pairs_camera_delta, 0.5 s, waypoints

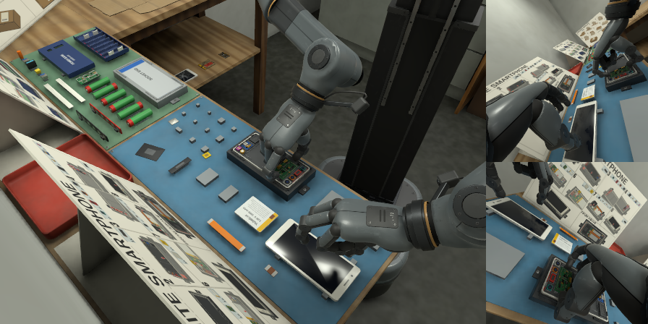R 83 10 768, 1 67 74, -79 46 -41, 30, tips 17 14 108, 27 78 110, 6 43 71, -13 41 63. L 137 125 602, -33 58 75, 91 39 10, 60, tips 17 -8 124, 27 -84 125, 6 -85 124, -13 -41 67. Camera 604, -1 -67 -74

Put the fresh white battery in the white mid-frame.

R: position x=-26 y=+11 z=-50 rotation rx=-0.1 ry=+0.3 rz=+0.4 grip=+4 thumb thumb_x=+0 thumb_y=-3 thumb_z=+2 index index_x=+0 index_y=+2 index_z=+2 middle middle_x=+0 middle_y=+0 middle_z=+3 ring ring_x=+0 ring_y=-1 ring_z=+3 | L: grip=+1 thumb thumb_x=+0 thumb_y=+1 thumb_z=+0 index index_x=+0 index_y=+0 index_z=+0 middle middle_x=+0 middle_y=+0 middle_z=+0 ring ring_x=+0 ring_y=+0 ring_z=+0
